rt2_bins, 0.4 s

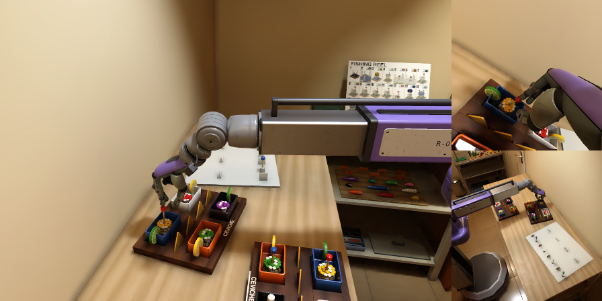R 824 122 115, 0 0 -100, 100 -10 0, 18, tips 15 31 122, 23 64 123, 6 65 123, -8 31 78, -18 32 71. Base. Camera 536 736 599, 20 -86 -46, -97 -23 1

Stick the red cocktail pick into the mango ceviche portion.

0 129 128 119 128 130 128 205 128 128 128 128 128 128 128 128 128 128 128 128 128 128 128 128 128 128
